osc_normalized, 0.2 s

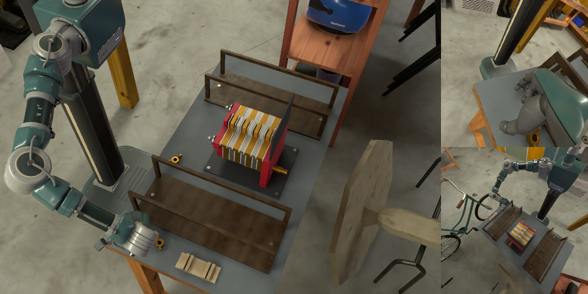R 381 -414 842, -11 -9 -99, -64 77 0, 45, tips 15 5 125, 15 88 125, 6 43 75, -10 40 66, -22 39 60. Base. Camera 834 -763 2048, -23 52 -82, 91 41 0

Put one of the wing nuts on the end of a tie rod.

[0.034, 0.010, 0.013, 0.058, -0.072, -0.014, 0.06, 0.000, 0.000, 0.000, 0.000, 0.000, 0.000, 0.000, 0.000, 0.000, 0.000, 0.000, 0.000, 0.000, 0.000, 0.000, 0.000, 0.000, 0.000]
